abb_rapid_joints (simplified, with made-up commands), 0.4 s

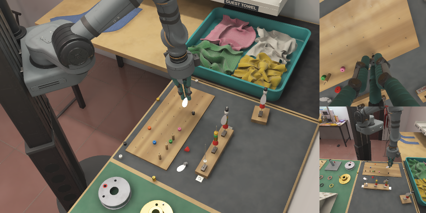R joints 59 -65 55 116 -42 6 78, 491 -115 898, 9 -5 -99, 55 83 1, 12. Torso joints 904. Base. Camera 185 -996 1908, 14 64 -75, 95 -31 -9
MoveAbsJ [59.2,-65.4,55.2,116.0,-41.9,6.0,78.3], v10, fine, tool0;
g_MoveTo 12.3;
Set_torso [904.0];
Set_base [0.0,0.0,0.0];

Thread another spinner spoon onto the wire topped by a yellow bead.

MoveAbsJ [64.3,-45.3,45.3,125.8,-49.1,-13.4,79.7], v400, fine, tool0;
g_MoveTo 0.3;
Set_base [0.1,0.0,0.0];
